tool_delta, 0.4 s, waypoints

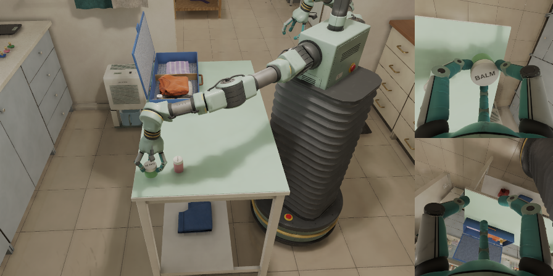R 453 776 1756, -32 93 16, -22 9 -97, 60, tips 0 -38 147, 33 19 147, -33 19 147. L -226 933 895, -15 99 -9, -78 -17 -61, 46, tips 0 31 146, 27 -16 146, -27 -15 146. Base. Camera 1855, 0 66 75, 100 1 0

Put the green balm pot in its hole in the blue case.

R500500500500500500501t500500500i500500500m500500500 L425416437499510444486t500490497i486508495m514508495 B500500500
